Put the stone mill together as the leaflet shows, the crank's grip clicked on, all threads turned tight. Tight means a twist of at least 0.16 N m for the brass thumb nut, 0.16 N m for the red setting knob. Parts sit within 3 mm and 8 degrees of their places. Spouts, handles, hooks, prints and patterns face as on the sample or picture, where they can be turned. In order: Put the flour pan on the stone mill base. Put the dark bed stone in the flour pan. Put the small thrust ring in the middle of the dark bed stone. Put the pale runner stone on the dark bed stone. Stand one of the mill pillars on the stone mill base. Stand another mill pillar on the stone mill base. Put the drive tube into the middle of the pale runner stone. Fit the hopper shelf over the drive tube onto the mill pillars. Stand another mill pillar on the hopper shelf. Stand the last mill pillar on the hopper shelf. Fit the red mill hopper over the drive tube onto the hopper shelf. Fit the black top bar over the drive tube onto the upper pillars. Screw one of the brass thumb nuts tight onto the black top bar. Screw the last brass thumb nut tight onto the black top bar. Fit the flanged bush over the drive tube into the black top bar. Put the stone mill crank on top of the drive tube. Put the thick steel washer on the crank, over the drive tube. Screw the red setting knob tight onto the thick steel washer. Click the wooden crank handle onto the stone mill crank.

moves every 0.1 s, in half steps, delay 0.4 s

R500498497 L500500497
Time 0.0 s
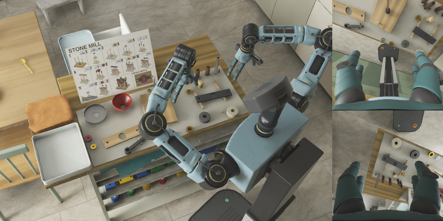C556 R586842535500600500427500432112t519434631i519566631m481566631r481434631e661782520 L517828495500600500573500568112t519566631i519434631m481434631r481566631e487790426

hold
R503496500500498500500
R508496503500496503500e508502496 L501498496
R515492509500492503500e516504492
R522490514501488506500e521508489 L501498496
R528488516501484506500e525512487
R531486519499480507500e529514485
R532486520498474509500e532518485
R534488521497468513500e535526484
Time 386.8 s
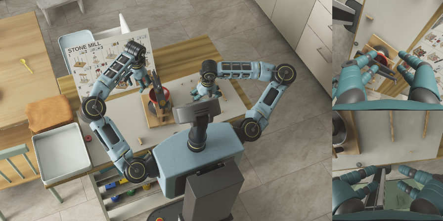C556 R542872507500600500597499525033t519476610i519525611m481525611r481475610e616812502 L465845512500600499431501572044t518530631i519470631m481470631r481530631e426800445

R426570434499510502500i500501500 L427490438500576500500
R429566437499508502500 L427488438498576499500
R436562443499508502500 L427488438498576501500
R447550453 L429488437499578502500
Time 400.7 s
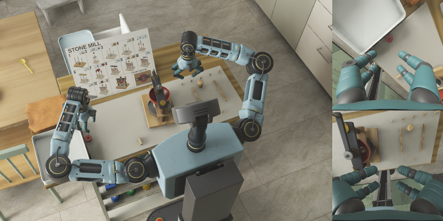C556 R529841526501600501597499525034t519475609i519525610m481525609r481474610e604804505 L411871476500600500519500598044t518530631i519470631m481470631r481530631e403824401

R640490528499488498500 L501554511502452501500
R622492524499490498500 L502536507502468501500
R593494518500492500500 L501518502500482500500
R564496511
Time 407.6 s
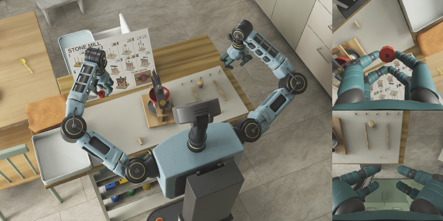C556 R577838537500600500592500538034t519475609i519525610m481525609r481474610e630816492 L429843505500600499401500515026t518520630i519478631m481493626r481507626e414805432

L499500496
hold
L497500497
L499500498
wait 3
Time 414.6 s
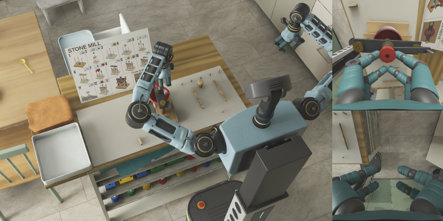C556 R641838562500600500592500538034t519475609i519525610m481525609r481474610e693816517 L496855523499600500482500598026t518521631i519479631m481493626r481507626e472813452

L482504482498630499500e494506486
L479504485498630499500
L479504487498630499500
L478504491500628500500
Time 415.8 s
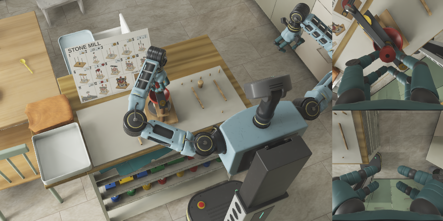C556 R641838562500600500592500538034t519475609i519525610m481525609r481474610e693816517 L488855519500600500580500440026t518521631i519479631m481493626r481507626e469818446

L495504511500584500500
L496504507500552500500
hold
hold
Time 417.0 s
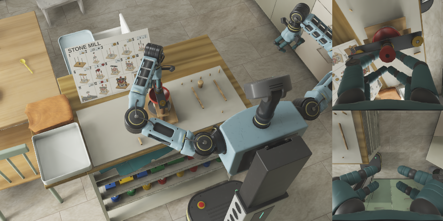C556 R641838562500600500592500538034t519475609i519525610m481525609r481474610e693816518 L486855522500600500509500400027t518521631i519478631m481492627r481507626e470819450

L522498484500352500500i500498500m500486503r500514503
L522498488500352500500t500499500
L523498494500352500500t500498500m500494502r500506502e503488503
L523498499500352500500e505486506
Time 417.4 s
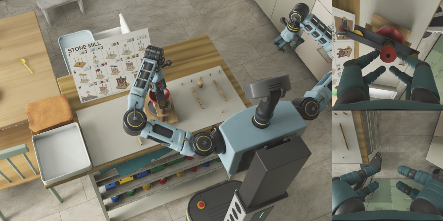C556 R640838562500600500592500538034t519475609i519525610m481525609r481474610e693816517 L488856519500600500575500433039t518528631i519472631m481483628r481517628e469818447

L522498503500352500500e506484508
L521500506500352500500e507488512
L519498512502354501500m500499500r500501500e507490517
L516498517502354501500e509488519
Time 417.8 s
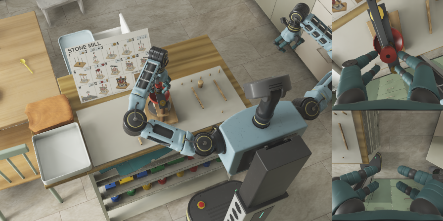C556 R640838562500600500592500538034t519475609i519525610m481525609r481474610e693816517 L491856518499600500600501504039t518528631i519472631m481475631r481525630e469818446

L511498520502354501500e511486520
L506500521500352500500
L501500519500352500500
L496498520500352500500
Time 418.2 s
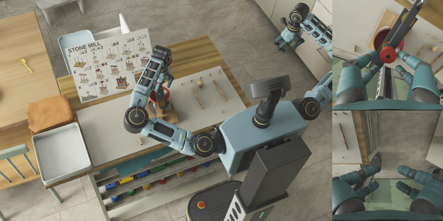C556 R640838562500600500592500538034t519475609i519525610m481525609r481474610e693816517 L495856520499600500552500586039t518527631i519472631m481473631r481527631e471815449

L490498518502354501500
L487498517502354501500e507488511
L482498511502354501500e506486506
L479498508502352501500e505488504
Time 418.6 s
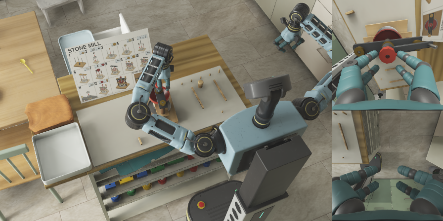C556 R640838562500600500592500538034t519475609i519525610m481525609r481474610e693816517 L495856524499600499467500594039t518527631i519472631m481473631r481527631e472813452

L479498502500352500500e504492501
L477498499500352500500e502492494
L477498493502354501500e500492494
L478500489502358501500t500495500i500505500m500505500r500495500e497494489
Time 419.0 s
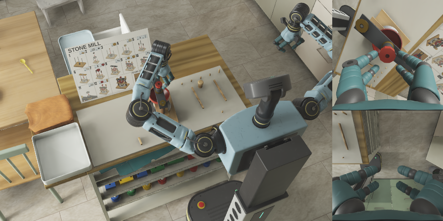C556 R640838562500600500592500538034t519475609i519525610m481525609r481474610e693816517 L492856527499600500406499535039t518527631i519472631m481473631r481527631e473811453

L483498487502378501500e497494489
L489498488501408498500t500495500m500505500r500495500
L497498495500466500500t500497500i500505500m500504500r500496500
L504500501500524500500t500497499i500505499m500505499r500495499
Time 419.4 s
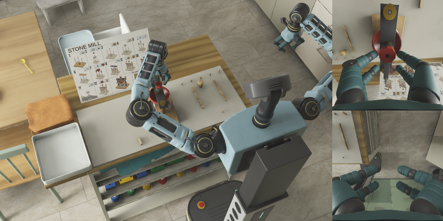C556 R640838562500600500592500538034t519475609i519525610m481525609r481474610e693816517 L489855527499600500413499451037t518526631i519473631m481473631r481527631e473810452

L511500505500582500500t500493497i500512496m500511496r500489496
L517500507500618500500t500488496i500517494m500517494r500484494
L522500504500638500500m500514495
L523498501500644500500t500488497i500518494m500510497r500490497e504504514
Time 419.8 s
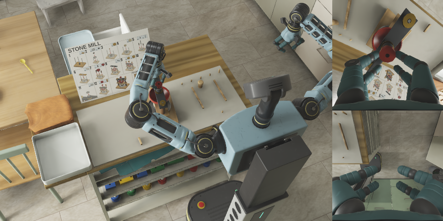C556 R640838562500600500592500538034t519475609i519525610m481525609r481474610e693816517 L487855526499600500432500426029t518522631i519477631m481479631r481521631e473809451

L524498497500646500500m500504499r500496499e503504509
L524498490500648500500t500490497i500516495m500501500r500499500e501504504
L521500485500648500500t500492498i500513496m500497501r500503501e498508501
L518500480500646500500t500494499i500509498m500494502r500505502e495508496
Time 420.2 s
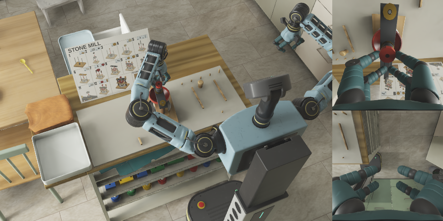C556 R640838562500600500592500538034t519475609i519525610m481525609r481474610e693816517 L491856527500600500400500492026t518520630i519478631m481494626r481507626e473811453

L513500477500646500500t500496499i500507498m500493502r500507502
L509500476500646500500t500497500i500505499m500493503r500507503
L504500474500646500500t500497499i500504499m500494502r500506502
L499500475500646500500t500494498i500507498m500499500r500501500
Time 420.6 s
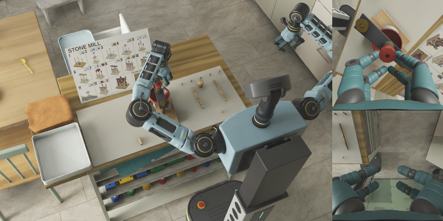C556 R640838562500600500592500538034t519475609i519525610m481525609r481474610e693816517 L494856526500600500430500572027t518521631i519478631m481491627r481509627e473812453

L493500475500646500500i500508498m500502499r500498499e492512485
L489500476500648500500t500492498i500511497m500505498r500495498e493508483
L484500478500648500500t500489497i500516495m500509497r500491497
L480500482500646500500i500517495m500509497r500491497
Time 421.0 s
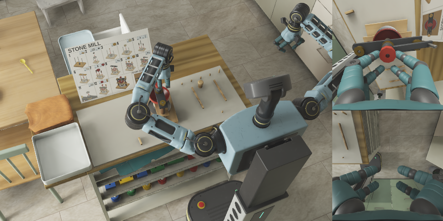C556 R641838562500600500592500538034t519475609i519525610m481525609r481474610e693816517 L496856523500600500499500600028t518522631i519478631m481485630r481515629e472814451

L479500487500646500500i500515495m500505498r500495498
L476500491499646502500t500492498i500511497m500498501r500502501
L476500497499646502500t500494499i500508498m500495502r500506502e499506498
L477500501500646500500t500495499i500506499m500493503r500507503e500502500
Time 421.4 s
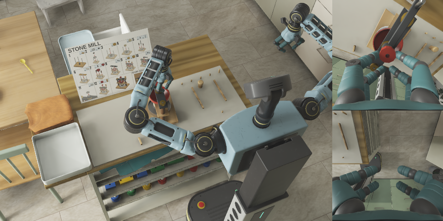C556 R641838562500600500592500538034t519475609i519525610m481525609r481474610e693816517 L494856519500600500583500556026t518521631i519479631m481492627r481508627e470816447

L477500506500648500500t500496499i500504499m500493502r500507502
R499498498 L480500511500648500500t500497499i500504499m500494502r500506502
L483500516499648502500i500503499m500495501r500505501
L487500517499642502500t500496499i500505498m500499500r500501500
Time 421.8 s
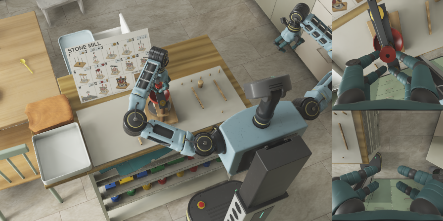C556 R640838562500600500592500538034t519475609i519525610m481525609r481474610e693816517 L490856518500600500596500473027t519522631i519478631m481489628r481511628e469818446

L493500517500622500500t500492498i500510497m500505498r500495498
L496500513500596500500t500489496i500515495m500511496r500489496e505496512
L498500508500558500500t500487496i500518494m500512495r500488495e503496509
Lt500488496i500517494m500508497r500492497
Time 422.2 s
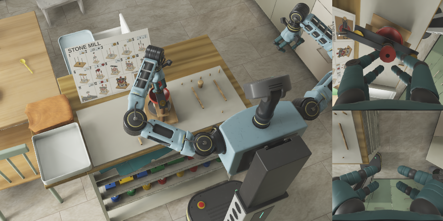C556 R640838562500600500592500538034t519475609i519525610m481525609r481474610e693816518 L487856520500600500541500409028t519522631i519478631m481483630r481517630e470819448

Lt500490498i500514496m500501500r500499500
Lt500493498i500511497m500496502r500504502
Lt500495499i500508498m500494503r500506503
L501500498500496500500t500496499i500505499m500495502r500505502
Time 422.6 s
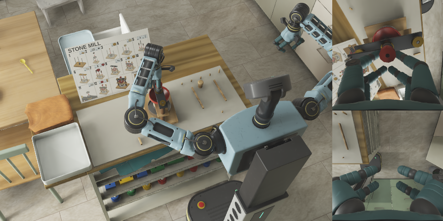C556 R640838562500600500592500538034t519475609i519525610m481525609r481474610e693816517 L486856522500600500499500400026t519521631i519479631m481493626r481507626e470819450

L500500494500476500500t500499500i500502500m500501500r500499500
L501500490500450500500t500501500i500499500m500503498r500497498
L503500484502412501500t500503500i500497500m500501499r500499499
L508500480502382501500t500505500i500495500m500497499r500503499
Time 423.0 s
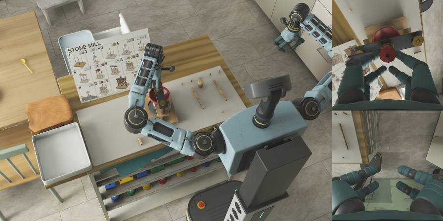C556 R640838562500600500592500538034t519475609i519525610m481525609r481474610e693816517 L486856522500600500499500400027t519521631i519478631m481489629r481512628e470819450

L513498479500362500500t500506500i500493500m500487502r500512502e497492482
L517498480500354500500t500506500i500497500m500486503r500514503
L520498483500352500500t500501500m500487503r500513503
L522500488500352500500i500501500m500492502
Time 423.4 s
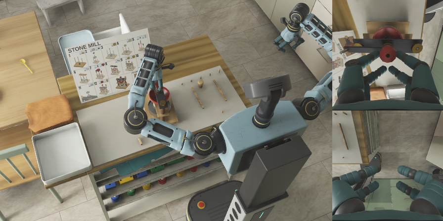C556 R640838562500600500592500538034t519475609i519525610m481525609r481474610e693816517 L487856521499600500542500409033t519525631i519475631m481490627r481510627e469819448

L523498494501354498500t500498500m500495501r500505501
L523498499501354498500
L522498504500354500500e506484508
L520500508500354500500
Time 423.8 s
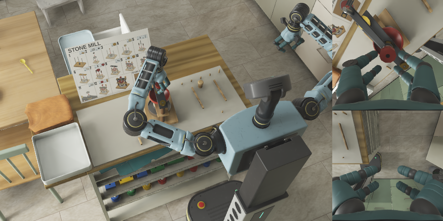C556 R640838562500600500592500538034t519475609i519525610m481525609r481474610e693816517 L489856518499600500593501463041t519529631i519472631m481477630r481523630e469818446

L517500512500354500500m500499500
L516500515500352500500
L511500518500352500500
L506498521502352501500
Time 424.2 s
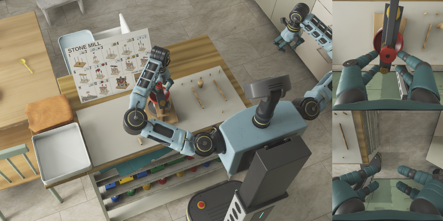C556 R640838562500600500592500538034t519475609i519525610m481525609r481474610e693816517 L493856519500600500583500556039t519528631i519473631m481474631r481527631e470816447

L500498521502354501500e511484518
L494498519502354501500
L490500518500354500500
L485500514500354500500
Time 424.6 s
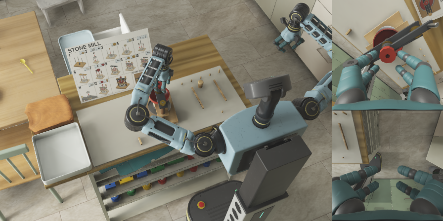C556 R640838562500600500592500538034t519475609i519525610m481525609r481474610e693816517 L496856522500600500510500600039t519528631i519473631m481473631r481527631e471814451

L482498511500354500500
L479498508500354500500e505488504
L478498504502354501500e504486499
L478500497502354501500
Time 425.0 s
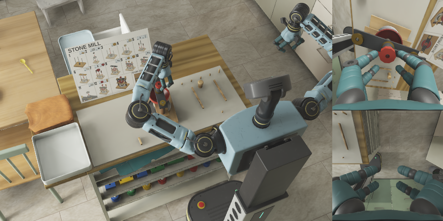C556 R640838562500600500592500538034t519475609i519525610m481525609r481474610e693816517 L494856526500600500430500571039t519528631i519473631m481473631r481527631e473812453

L477500493502354501500
L478500489500356500500t500495500i500505500m500504500r500496500
L483498488500376500500
L489498488500408500500t500495500i500505500m500504500
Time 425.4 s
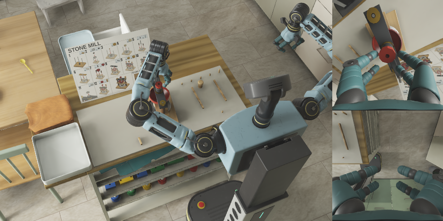C556 R640838562500600500592500538034t519475609i519525610m481525609r481474610e693816517 L491856527499600500400499493039t519528631i519473631m481473631r481527631e474810453

L498498493500468500500t500496500i500504500m500504500r500496500
L504500499500526500500t500497499i500505498m500504499
L511500505500582500500t500493497i500511496m500510497r500491497e505498512
L517500507500618500500t500489496i500518494m500515495r500485495
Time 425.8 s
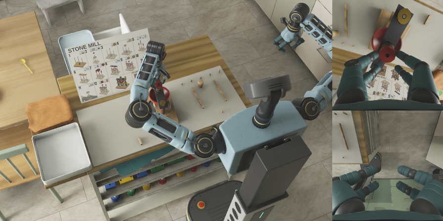C556 R640838562500600500592500538034t519475609i519525610m481525609r481474610e693816517 L487856526499600500432500426031t519523631i519476631m481476631r481523631e473810451

L521498506500638500500i500518494m500514495r500486495
L523498501500644500500t500488497i500519494m500510497r500489497
L524498497500646500500
L524498490500646500500m500502500r500498500
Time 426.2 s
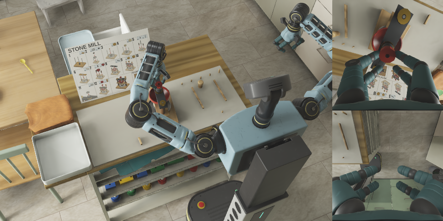C556 R640838562500600500592500538034t519475609i519525610m481525609r481474610e693816517 L489856527499600500412499452027t519521630i519478631m481485629r481515629e473810452

L521498485500646500500t500491497i500515495m500498501r500502501e498506499
L518498482500646500500t499493498i500511497m500495502r500505502e497504495
L513498479500646500500t499495499i500508498m500493503r500508503e496504493
L509500476500648500500t500496499i500507498m500492502r500508502
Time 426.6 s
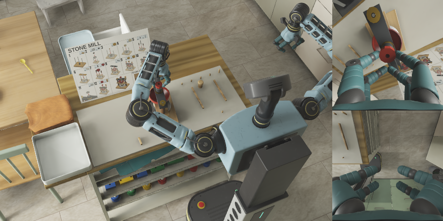C556 R640838562500600500592500538034t519475609i519525610m481525609r481474610e693816517 L493856527499600500406499535026t519521631i519479631m481493626r481507626e473812453

L506500475500648500500t500497499i500506499m500493502r500507502
L500500473500648500500i500505499m500494501r500505501
L495500475500646500500t500494499i500508498m500499500r500501500
L490500476500646500500t500491498i500513496m500507498r500494498e492510485
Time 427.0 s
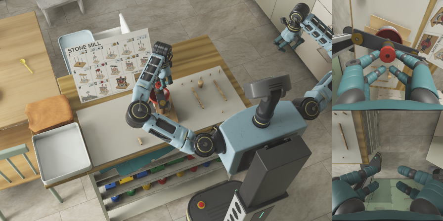C556 R640838562500600500592500538034t519475609i519525610m481525609r481474610e693816517 L495856524500600500467500594027t518522631i519478631m481487629r481513629e472813452

L485500479499646502500t500487496i500519494m500513496r500488496e494508486
L480500482499646502500i500519493r500489496e494508486
L479500487500646500500t500489496i500517494m500505498r500495498e495510490
L478500491498648499500t500491497i500512496m500497501r500503501e495512494
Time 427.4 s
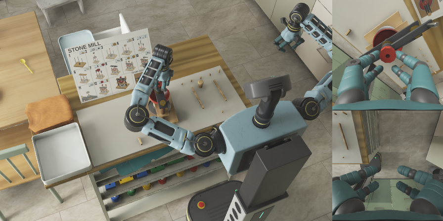C556 R640838562500600500592500538034t519475609i519525610m481525609r481474610e693816517 L495856520500600500551500586027t519521631i519478631m481484629r481516629e471816449

L476498497500648500500t500494498i500510497m500494502r500506502e497510497
L477500501500648500500t500495499i500508498m500492503r500507503e499506502
L477500506500646500500i500506499m500493503r500507503
L480500511500646500500t500495499
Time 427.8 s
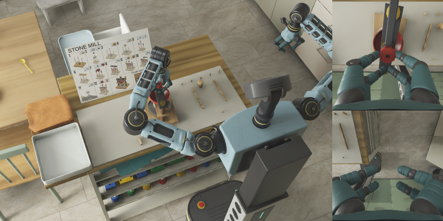C556 R640838562500600500592500538034t519475609i519525610m481525609r481474610e693816517 L492856518500600500596500527026t519521631i519479631m481493627r481507626e470817447

L485500514499646502500i500507498m500498500r500502500
L487500517499644502500m500499500r500501500
L491500516500622500500i500507498
L496500513500596500500t500493498i500509497m500502499r500498499
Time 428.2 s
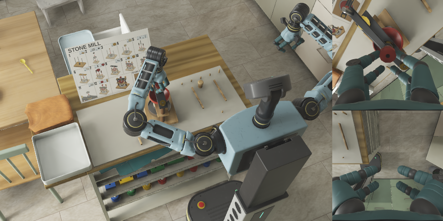C556 R640838562500600500592500538034t519475609i519525610m481525609r481474610e693816517 L488856519500600500576500435027t519522631i519478631m481485630r481515630e469818447

L498500506500558500500t500492498i500512497m500504499r500496499
Lt500491498m500505499r500495499
Li500513496m500504499r500496499
Lt499493498i500511497m500501500r500499500
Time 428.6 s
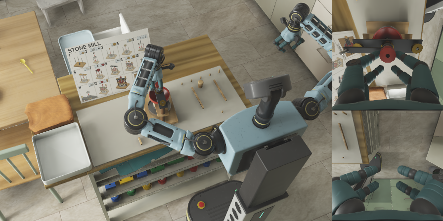C556 R640838562500600500592500538034t519475609i519525610m481525609r481474610e693816517 L486856522500600499511499401027t519522631i519478631m481484630r481516629e470820450

Lt499495499i500509498m500497501r500503501
L499500498502496501500t500496499i500506498r500503501e501492498
L500500494502476501500t500499500i500502500m500499500r500501500
L501500490500448500500t501501500i500499500
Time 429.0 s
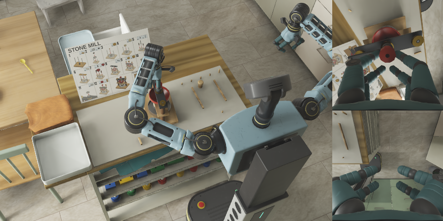C556 R640838562500600500592500538034t519475609i519525610m481525609r481474610e693816517 L486856522500600500498499400027t519521631i519478631m481488629r481512628e470820450

L503500484500412500500t500503500i500497500m500499500r500501500
L506500481500382500500t500505500i500495500m500496500r500504500
L513498479500362500500t500507499i500493499m500489501r500511501
L517498480500356500500i500497499m500489501r500511501e498494487
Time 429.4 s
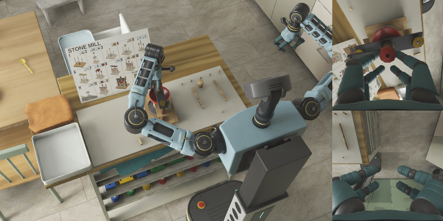C556 R640838562500600500592500538034t519475609i519525610m481525609r481474610e693816517 L486856522499600500511500401029t519522631i519477632m481487629r481513629e470819449

L520498483500354500500t500501500m500491502r500509502e500488492
L522498488502354501500i500501500m500494501r500506501
L523500494502352501500
L523500499502352499500
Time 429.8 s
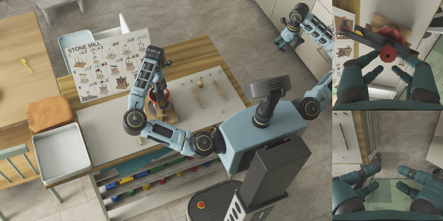C556 R640838562500600500592500538034t519475609i519525610m481525609r481474610e693816517 L488856519499600500568500427040t519528631i519472631m481481630r481519629e469819447

L522500504501352498500
L520498508501354498500e507490517
L517498512500354500500e509484517
L516498515500354500500e509484517
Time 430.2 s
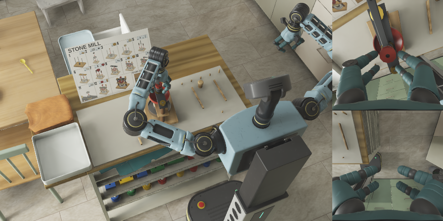C556 R640838562500600500592500538034t519475609i519525610m481525609r481474610e693816517 L492856518499600500599501516039t519528631i519472631m481473631r481527631e469817446

L511498518500354500500e511486520
L506500521500354500500e511488520
L500500521500352500500e511488520
L494500519502352501500e509488517
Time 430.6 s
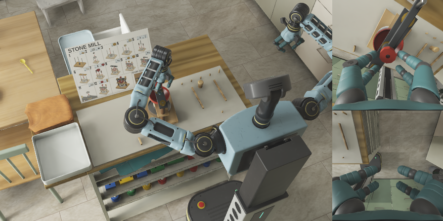C556 R640838562500600500592500538034t519475609i519525610m481525609r481474610e693816517 L495856520499600500560500580039t519528631i519472631m481473631r481527631e470816448

L490500518502354501500e508490515
L487498515502354501500e507490511
L484498512500354500500e508488509
L479498508500354500500
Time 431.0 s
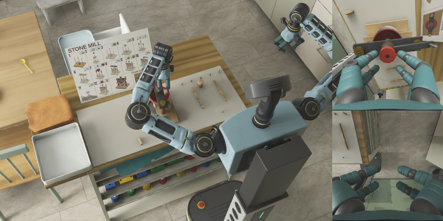C556 R640838562500600500592500538034t519475609i519525610m481525609r481474610e693816517 L495856524500600500467500594039t519528631i519472631m481473631r481527631e472813452

L476500503500354500500
L475498499502354501500
L477498493502352501500
L480498490500356500500t500495500i500505500m500504500r500496500
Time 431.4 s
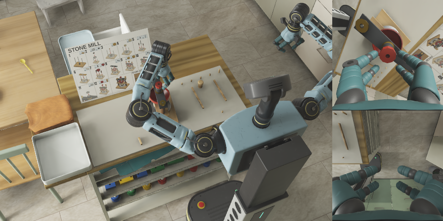C556 R640838562500600500592500538034t519475609i519525610m481525609r481474610e693816517 L493856527500600500406500535039t519528631i519472631m481473631r481527631e474811453

L483500487500378500500
L489500488500410500500t500495500i500505500m500504500
L495500494500468500500t500496500i500504500m500504500r500496500
L504498501500524500500t500498499i500503499m500502500r500498500e505492506
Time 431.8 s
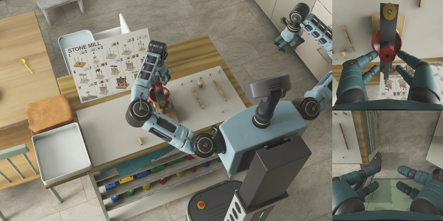C556 R640838562500600500592500538034t519475609i519525610m481525609r481474610e693816517 L489856526500600500413500451038t519527631i519473631m481473631r481527631e473811452

L511498505500580500500t500494498i500510497m500508498r500492498
L517500507500618500500t500490496i500517494m500514495r500486495
L522500504500638500500t500489497i500518494m500515495r500485495
L523498501500644500500t500488497i500519494m500512496r500488496
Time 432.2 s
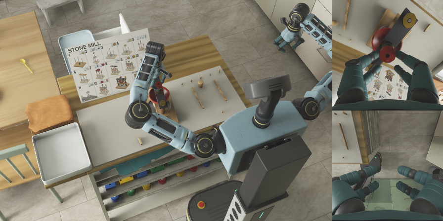C556 R640838562500600500592500538034t519475609i519525610m481525609r481474610e693816517 L487856526500600500432500427029t519522631i519477631m481478631r481522631e473810451

L525498495500646500500
L524498490500648500500i500518494m500502499r500498499
L521500485500648500500t500491497i500514495m500497501r500503501e498506499
L518500480500646500500t500493498i500510497m500494502r500506502e497504495
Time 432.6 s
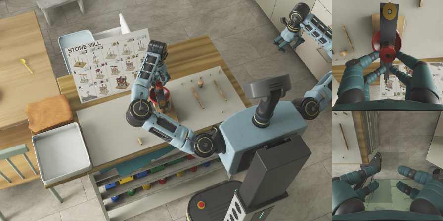C556 R640838562500600500592500538034t519475609i519525610m481525609r481474610e693816517 L490856527500600500402500482026t519521630i519478631m481491627r481510627e473810453

L513500477500646500500t500495499i500508498m500492503r500508503e495506490
L509500476500646500500t500496499i500507498m500493503r500507503e493510489
L504500474500646500500t500494499i500508498m500497502r500503502e491512487
L497500474500646500500t500491497i500512496m500502499r500498499e491512487
